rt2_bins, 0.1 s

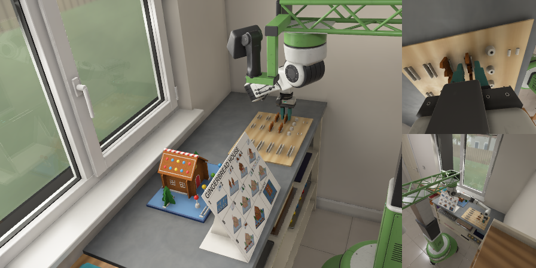R 538 -511 37, 0 0 -100, -100 -1 0, 26. Base. Camera 38 1234 1052, 45 -73 -52, -88 -46 -11

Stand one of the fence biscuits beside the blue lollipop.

0 128 128 128 128 128 128 254 128 128 128
